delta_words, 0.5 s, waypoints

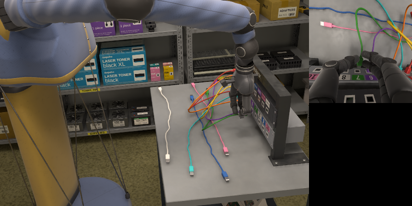R 270 708 1160, 0 99 13, -16 -12 98, 5, tips 0 -14 176, 15 12 178, -15 16 179. Base. Camera 802, -3 49 87, 100 7 0

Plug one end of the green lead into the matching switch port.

R right 5 down 13 tipaway 0 close 5t500509496i500493497m500489496 B500500500
